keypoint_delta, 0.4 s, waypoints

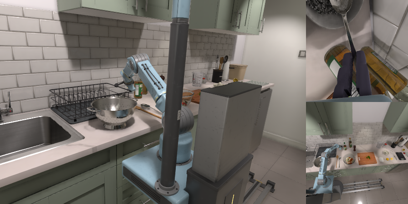R -173 359 1530, -1 72 70, -55 -59 60, 7. Base. Camera 1351, 1 29 96, 100 -5 0

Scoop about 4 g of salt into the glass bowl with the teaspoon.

R510496501488519473499529470 B500499500
